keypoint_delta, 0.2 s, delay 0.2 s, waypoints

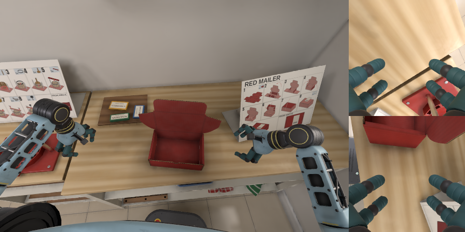R 256 563 266, -48 83 28, 9 -27 96, 60, tips 19 -38 120, 19 38 120, -19 38 121, -19 -38 120. L -385 584 273, -8 100 -4, -52 -7 -85, 60, tips 19 38 120, 19 -38 120, -19 -38 120, -19 38 120. Base. Head 6 54. Camera 690, 0 81 59, 100 0 0

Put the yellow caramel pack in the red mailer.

R499499499500502496501500504t500501499i500501501m500500500 L499500499501500500501500500t500501500i500501499m500501499r500500500 B480538411 E499499
